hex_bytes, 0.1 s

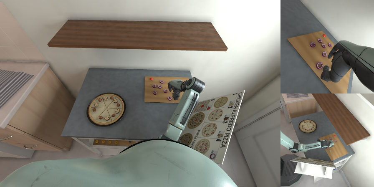R 228 714 518, 0 100 0, -27 0 96, 20, tips 22 29 128, 22 84 131, 8 53 89, -13 49 80. Base. Head 26 54. Camera 772, 0 81 59, 100 0 0

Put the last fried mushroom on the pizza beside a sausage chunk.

75B7EA81D7FF80E815D3D800800800800800800800800800800800800800800800800800
